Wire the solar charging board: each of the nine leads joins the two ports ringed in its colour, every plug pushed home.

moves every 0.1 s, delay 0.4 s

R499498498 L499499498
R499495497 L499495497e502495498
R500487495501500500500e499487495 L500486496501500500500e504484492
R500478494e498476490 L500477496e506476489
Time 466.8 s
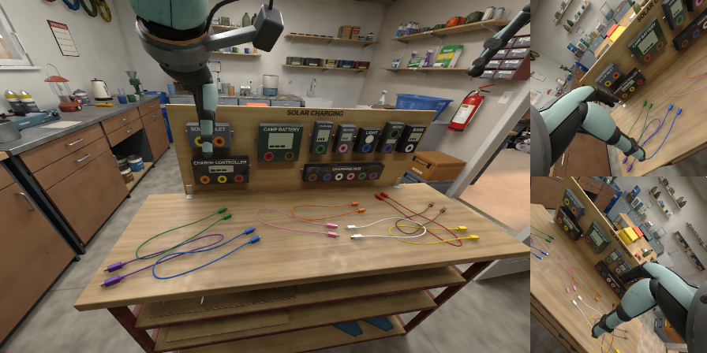C532 R584499317500600500475500597081t513490603i518589604m503590605e610510251 L477527315500600500525500403081t513510603i518411604m503410605e420499254 E485520

R500474495e496470490 L500474496e506473490
R499475498e496469492 L499476497e506475493
R498481501e498474495 L498482501e504479496
R498490504e500482497 L498490503e503486499
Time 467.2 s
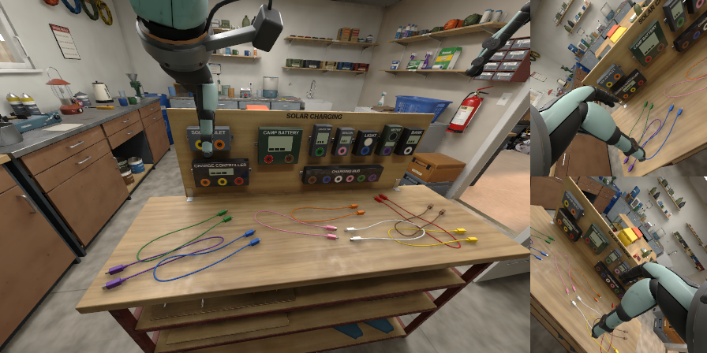C531 R583499318500600501475499597081t513490603i518589604m503590605e609510251 L477527316500600501525501403081t513510603i518411604m503410605e420499253 E485520

R498497504499500500500e500493500 L498498503499500500500e501495501
hold
R499499499
hold
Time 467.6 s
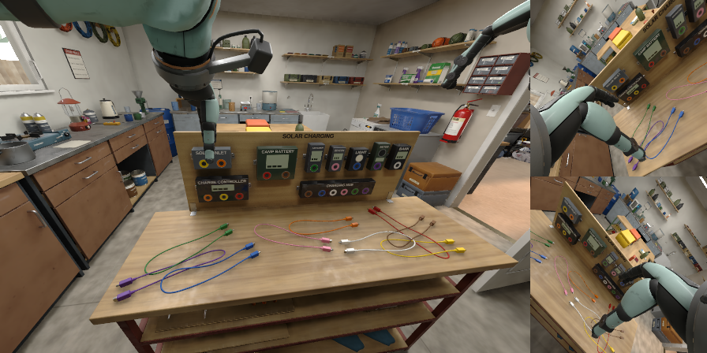C528 R581502326500600501474499597081t513490603i518589604m503590605e606508254 L475530323499600501525501403081t513510603i518411604m503410605e421499257 E485520

L499497497
B500499500
B500494499
B501485498
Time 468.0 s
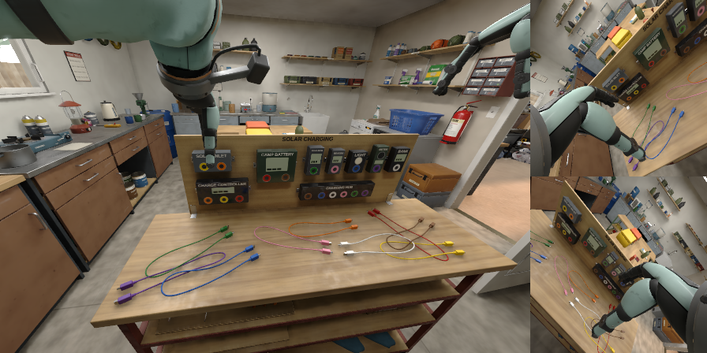C528 R581503326500600499474500597081t513490603i518589604m503590605e606508254 L475531324499600500525500403081t513510603i518411604m503410605e421499257 E485520

B501476497
B501468496
B502460494
B502453493
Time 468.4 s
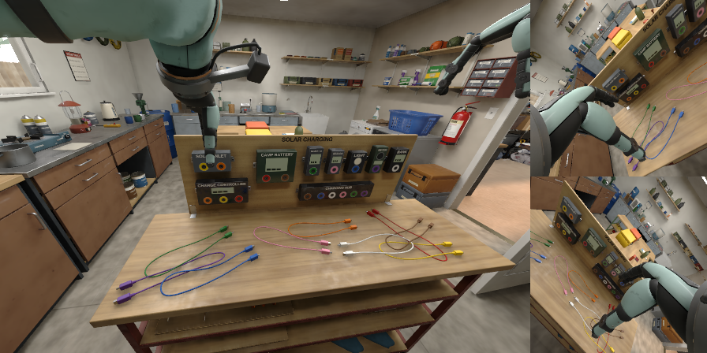C528 R581502326500600500474500597081t513490603i518589604m503590605e608509255 L475531324500600500525500403081t513510603i518411604m503410605e423499258 E485520

B502447493
B502441492
B502437491
B502434491
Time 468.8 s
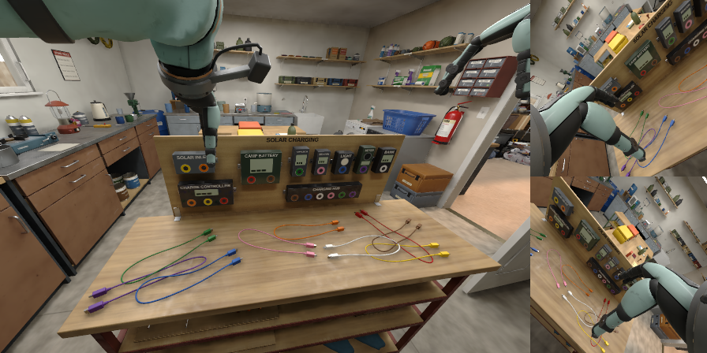C528 R581503326500600500474500597081t513490603i518589604m503590605e605509254 L475531324500600500525500403081t513510603i518411604m503410605e419499256 E485520

B503432491
B503431490
B503431490
B502432491
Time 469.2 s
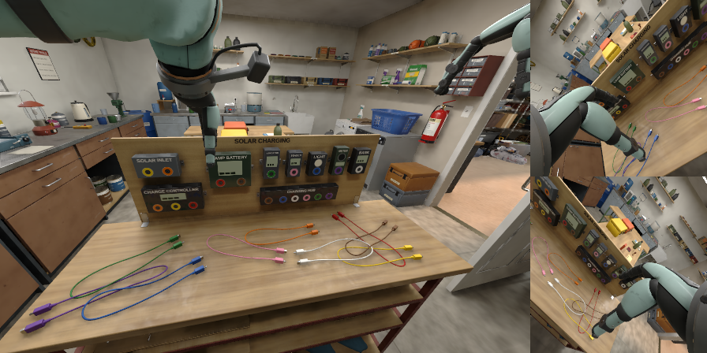C528 R581503326500600500474500597081t513490603i518589604m503590605e607509254 L475531324500600500525500403081t513510603i518411604m503410605e421499257 E485520

B502435491
B502438491
B503443492
B502448493
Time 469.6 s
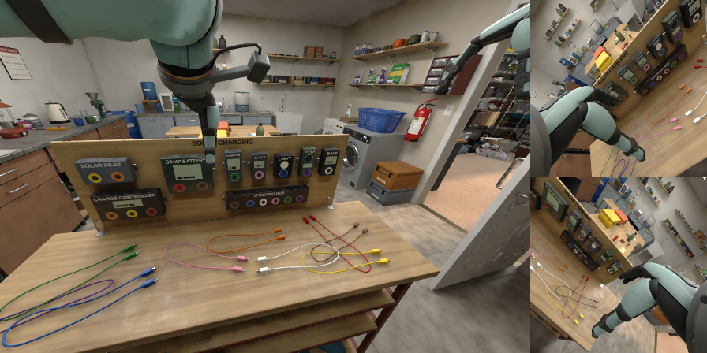C528 R581503326500600500474500597081t513490603i518589604m503590605e606508254 L475531324499600500525500403081t513510603i518411604m503410605e421499257 E485520

B502455494
B502462495
B501470496
B501478497
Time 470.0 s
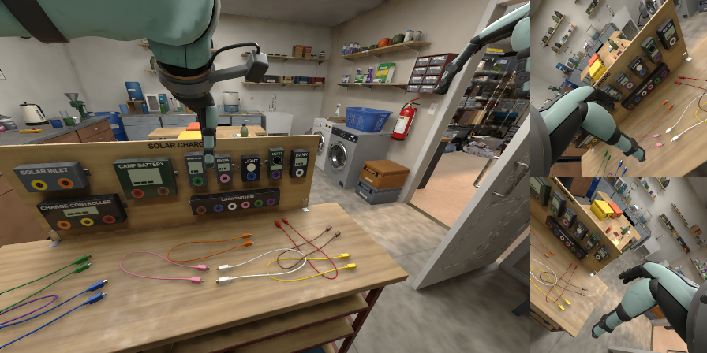C528 R581503326499600500474500597081t513490603i518589604m503590605e602508253 L474530324499600500525500403081t513510603i518411604m503410605e417499256 E485520

B501487498
hold
hold
hold
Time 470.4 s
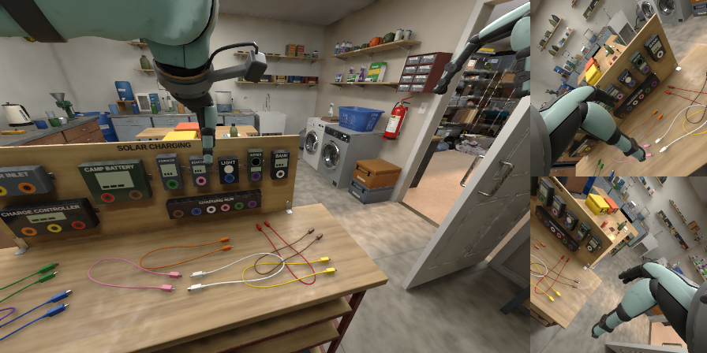C528 R580503326499600500474500597081t513490603i518589604m503590605e603508253 L474531323499600500525500403081t513510603i518411604m503410605e418499256 E485520

hold
hold
hold
hold
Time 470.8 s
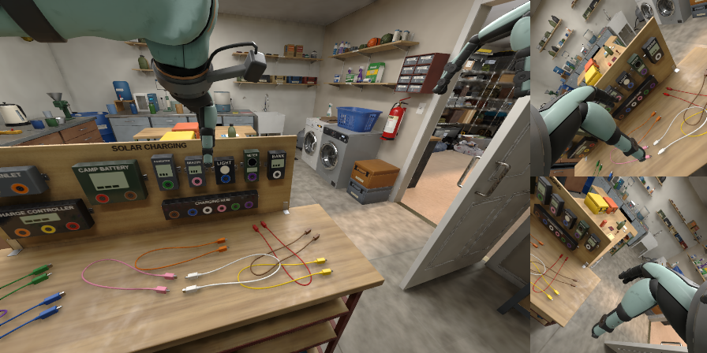C528 R581502326500600500474500597081t513490603i518589604m503590605e606508254 L474531324500600500525500403081t513510603i518411604m503410605e421499257 E485520

hold
hold
hold
E502503
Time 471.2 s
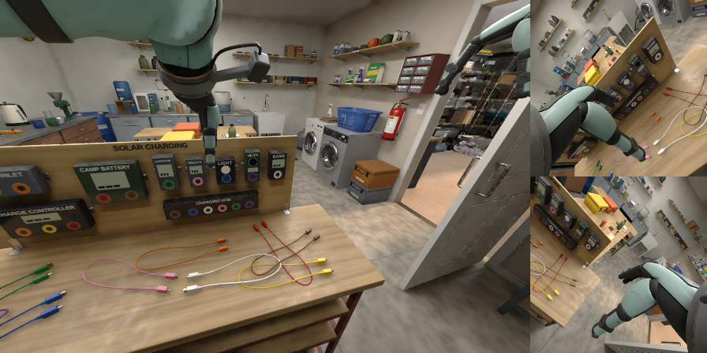C528 R581503326500600500474500597081t513490603i518589604m503590605e606509254 L475531324499600500525500403081t513510603i518411604m503410605e421499257 E485520

E514521
E532548
E548573
E552580
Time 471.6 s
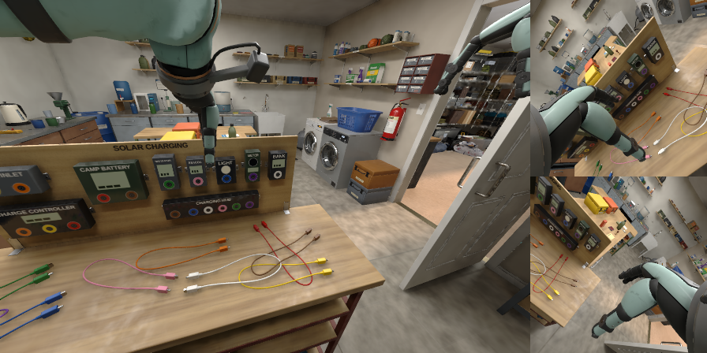C528 R581503326500600500475500597081t513490603i518589604m503590605e607508254 L475530324500600500525500403081t513510603i518411604m503410605e421499257 E486520

E542564
hold
hold
hold
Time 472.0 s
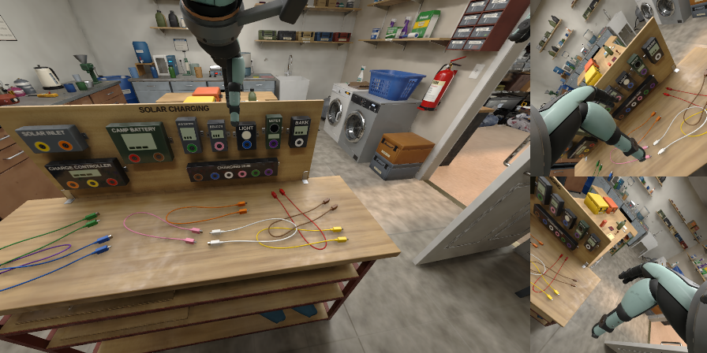C543 R597496312500600500491500600081t513490603i518589604m503590605e609502237 L491524327499600500509500400081t513510603i518411604m503410605e427493270 E495535

hold
hold
hold
hold
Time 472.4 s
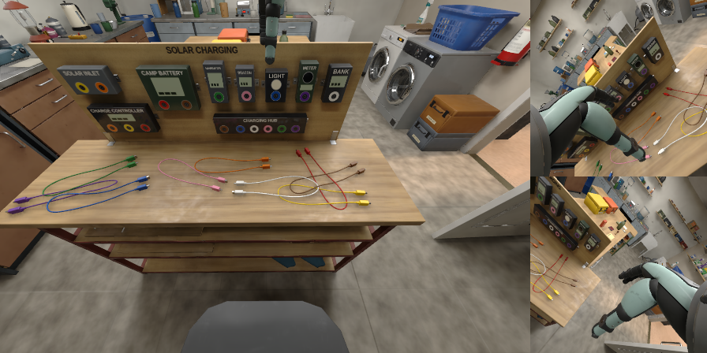C550 R603494305500600500499500600081t513490603i518589604m503590605e610499229 L500521329499600500501500400081t513510603i518411604m503410605e431490277 E500542

R499499498
R502501499500498499500
R508506500501494498500
R513513501502490497500e512512500
R518519503502486496500e515516499
R520525506503481495500e519522502
R520532510504477493500e521528503
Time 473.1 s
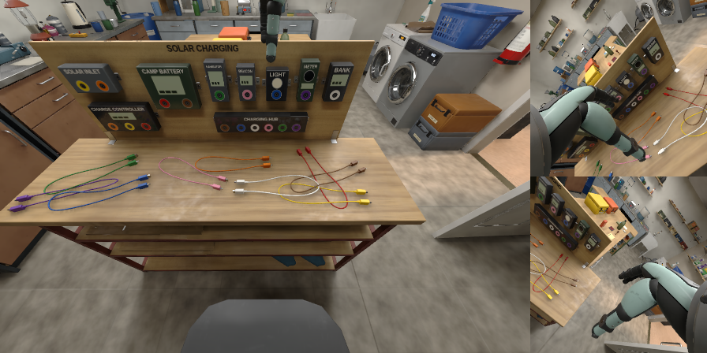C550 R604494305500600500498500600081t513490603i518589604m503590605e611500229 L500521329499600500501500400081t513510603i518411604m503410605e431490278 E500542

R518540515506473491500e522533507
R513545519508468489500e522538511
R506548523509463485500
R498549525510459479500e516541521
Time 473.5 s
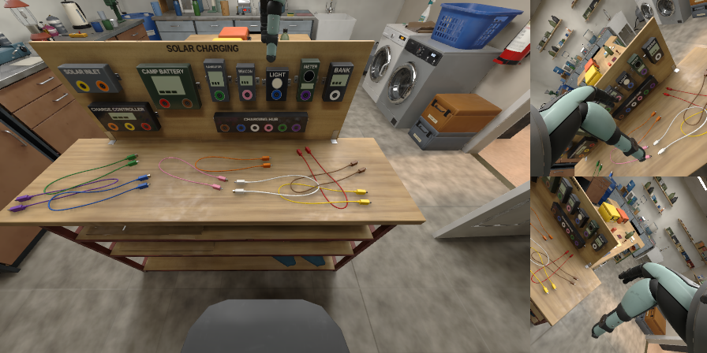C550 R612503307505600504477497597081t513490603i518589604m503590605e618508229 L500521329499600500500500400081t513510603i518411604m503410605e431490278 E500542

R491547526512455474500e512540524
R483542526513451468500e506535527
R478536525515448463500e502532528
R474528525515445460500e498528531
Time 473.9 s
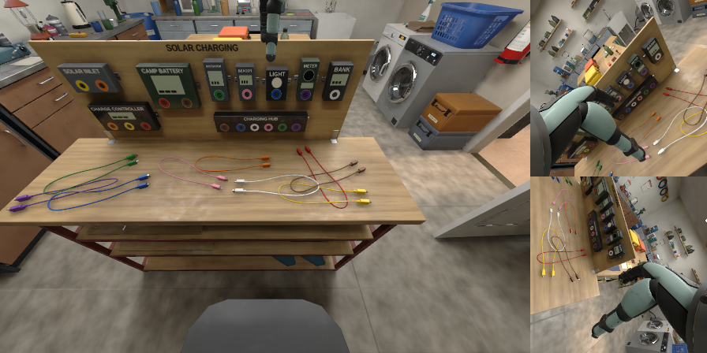C550 R618522317516596521434495575081t513490603i518589604m503590605e627523234 L500521329499600500500500400081t513510603i518411604m503410605e431490277 E500542

R470520524515444458500e495523532
R465514523516443458500e492520532
R461507521516444459500e489516533
R459502518515446460500e487513532
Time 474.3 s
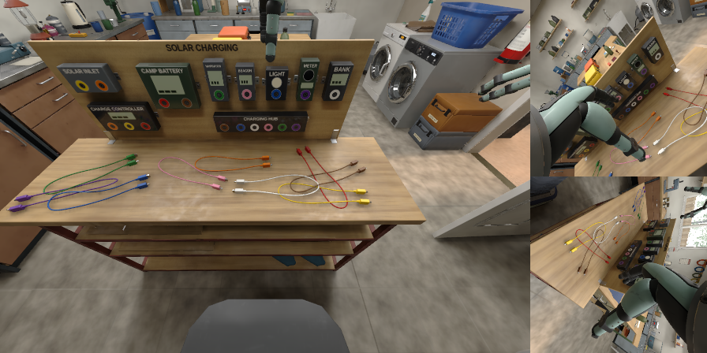C550 R613541330529577557405527513081t513490603i518589604m503590605e630539245 L500521329499600500501500400081t513510603i518411604m503410605e431490277 E500542

R457498514513450462500e486510530
R457496510512454464500e485507528
R460495507511458467500e486506524
R464494504510464472500e487504520
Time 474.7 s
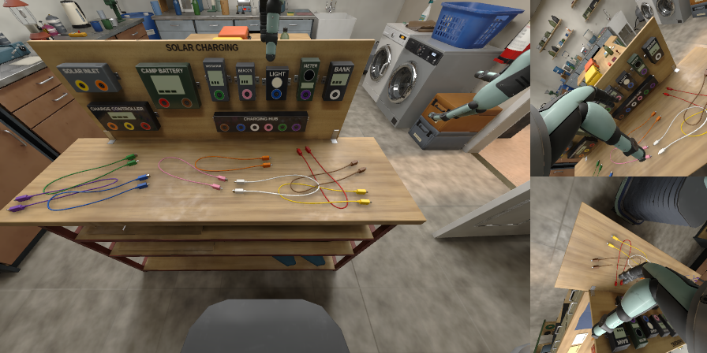C550 R595548343498543590465584459081t513490603i518589604m503590605e625549262 L500521329499600500501500400081t513510603i518411604m503410605e431490277 E500542

R470495502508471477500
R476495500506478481500
R482495499505484486500
R489497499503491493500
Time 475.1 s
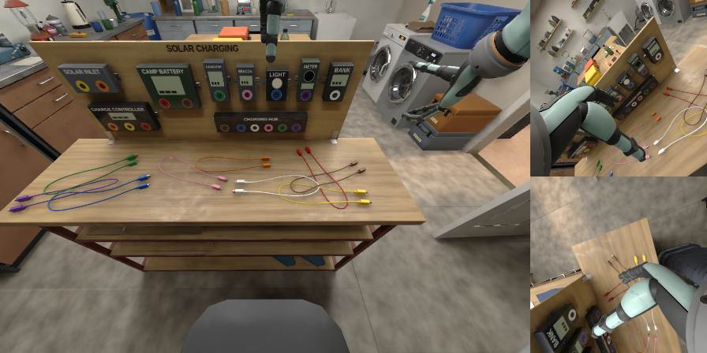C550 R576547347459540582538589476081t513490603i518589604m503590605e619551272 L500521329499600500501500400081t513510603i518411604m503410605e431490277 E500542

R495498499501497498500
hold
R500498498500500500500
hold
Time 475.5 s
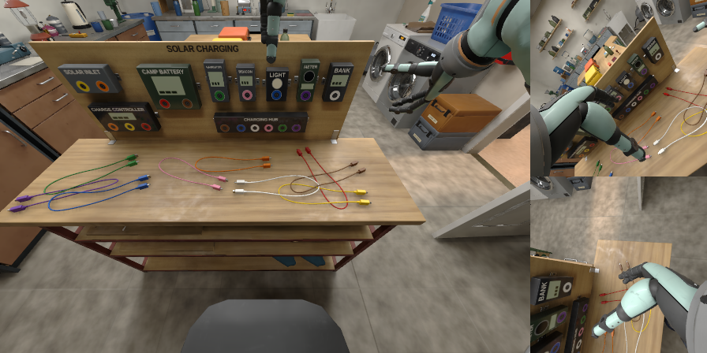C550 R566546348446545571563577499081t513490603i518589604m503590605e616552277 L500522329499600500501500400081t513510603i518411604m503410605e431490277 E500542

R499498499
Li499500500m500504500
Li498500500m500524497
Li496500500m501545480
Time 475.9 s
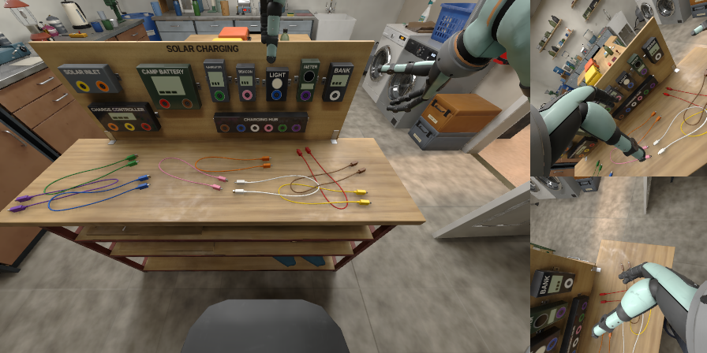C550 R566546347445545570564577500081t513490603i518589604m503590605e616552277 L500522329499600500500500400081t513510603i518411604m503410605e431490277 E500542

Li496500500m501546466
Lm501530461
Lm500511477
hold
Lm501501495
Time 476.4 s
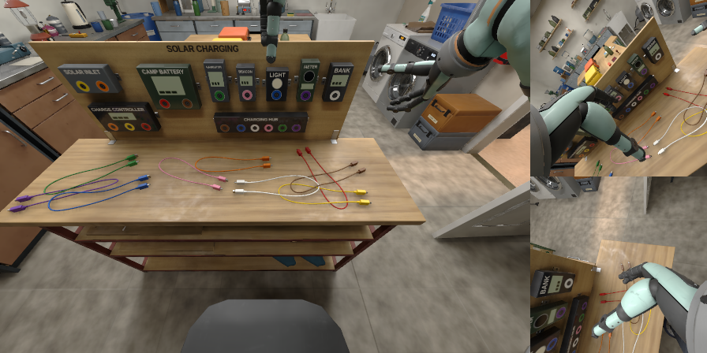C550 R566546348445545570564577500081t513490603i518589604m503590605e616552277 L500522329499600500501500400070t513510603i515411604m505444596e431490277 E500542

hold
L498499500500501501500
L497501503502503502500m500500499
L496504507503505505500
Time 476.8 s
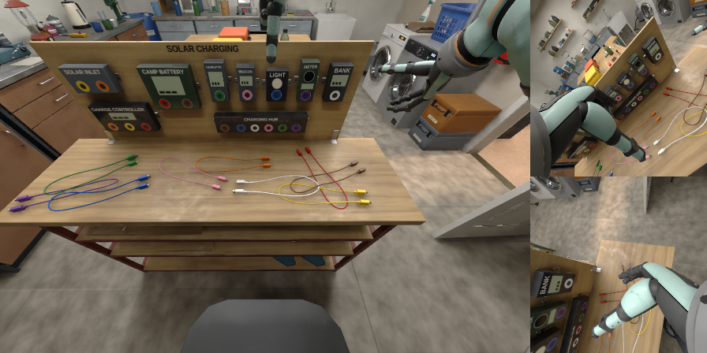C550 R566546348445545570564577500081t513490603i518589604m503590605e616552277 L500522329499600500500500400060t513510603i513412604m505463566e431490277 E500542

L493507512504508508500e500505504
L491509517506512511500e498505504
L489511521508516514500e497507507
L487514525509518518500e496509509
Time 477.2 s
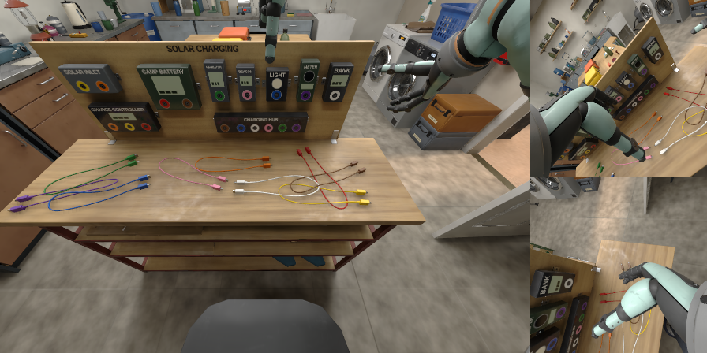C550 R566546348445545570564577500081t513490603i518589604m503590605e616552277 L499522330497600502497502400060t513511603i513412604m505463562e431491278 E500542

L485516528510521523500e496511510
L483517530512524527500e496512510
L483519532512527531500e494514511
L483520533512529535500e494515512
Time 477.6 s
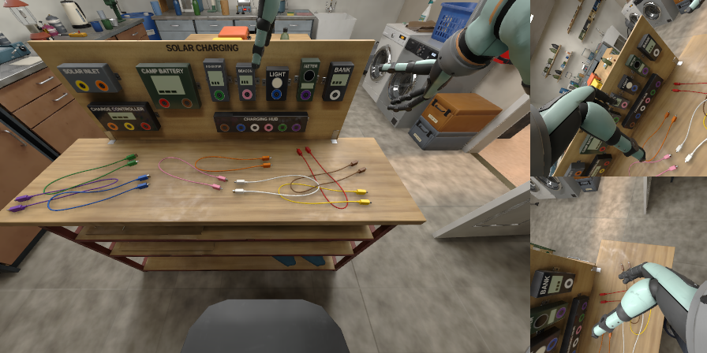C550 R566546347445545570564577500081t513490603i518589604m503590605e616552277 L496526337482598511480508402060t513511603i513412604m505463562e430493279 E500542

L484520533513532540500e494516512
L486521531514534544500e493518512
L490522529515536548500e493519512
L495523525515537552500e493519512
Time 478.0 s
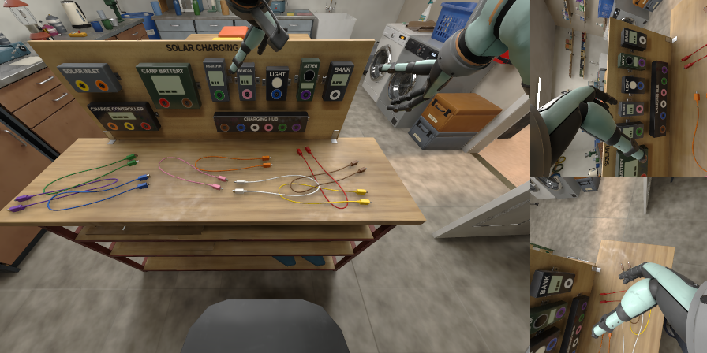C550 R566546347445545570564577500081t513490603i518589604m503590605e616552277 L488534352454581537444507417060t513511603i513412604m505463562e428497284 E500542

L499524520516538555500
L502524515518538556500
L504523512519536557500e492520509
L504520509521534557500e491518507
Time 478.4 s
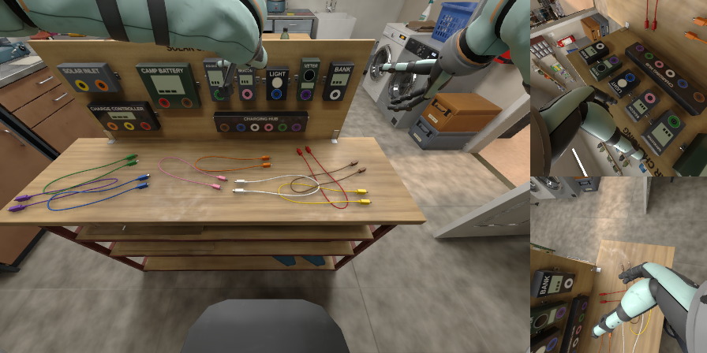C550 R566545347445545570564577500081t513490603i518589604m503590605e616552277 L483542368445533577417471453060t513511603i513412604m505463562e425504288 E500542

L503519505523533557500e491517506
L503521501524531556500e492515505
L503525498524530555500e493515505
L502528494524529553500e492515504
